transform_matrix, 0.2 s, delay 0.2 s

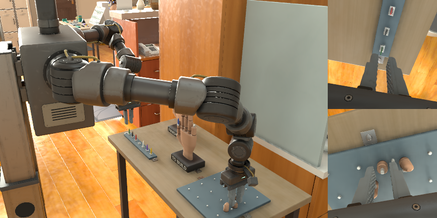R 543 -372 39, 0 0 -100, -99 -13 0, 24. L 377 290 86, 0 0 -100, -99 -13 0, 15. Base. Camera -26 -1089 749, 36 85 -39, 92 -40 -1
right matrix: 0.133 -0.991 -0.002 0.543 -0.991 -0.133 -0.003 -0.372 0.003 0.003 -1.000 0.039; gripper: 0.024
left matrix: 0.128 -0.992 0.002 0.377 -0.992 -0.128 0.000 0.290 0.000 -0.002 -1.000 0.086; gripper: 0.015
base: 0.000 0.000 0.000

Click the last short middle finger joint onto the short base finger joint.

right matrix: 0.133 -0.991 -0.002 0.543 -0.991 -0.133 -0.003 -0.372 0.002 0.002 -1.000 0.039; gripper: 0.000
